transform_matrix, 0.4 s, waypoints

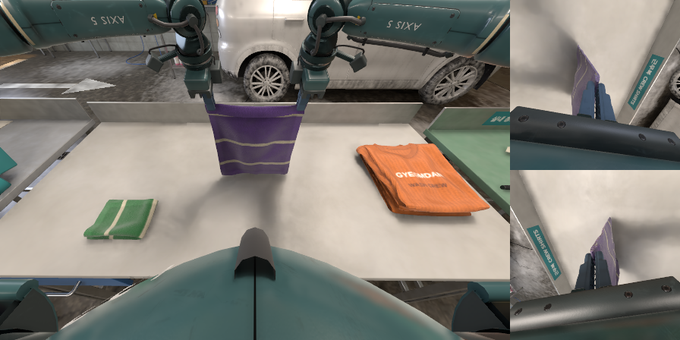R 562 -125 1154, 31 0 -95, -95 -1 -31, 4. L 563 120 1154, 31 0 -95, 95 1 31, 4. Base. Head 0 48. Camera 108 0 1392, 67 0 -74, 0 -100 0
right matrix: 0.011 -0.950 0.311 0.562 -1.000 -0.010 0.003 -0.125 0.000 -0.311 -0.950 1.154; gripper: 0.004
left matrix: -0.012 0.951 0.310 0.563 1.000 0.012 0.001 0.120 -0.003 0.310 -0.951 1.154; gripper: 0.004
base: 0.000 0.000 0.000
head: 0.000 0.837

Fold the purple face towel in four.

right matrix: 0.003 -0.948 0.318 0.557 -1.000 -0.001 0.007 -0.126 -0.006 -0.318 -0.948 1.127; gripper: 0.000
left matrix: -0.009 0.950 0.312 0.558 1.000 0.009 0.001 0.120 -0.002 0.312 -0.950 1.126; gripper: 0.000
head: -0.003 0.836
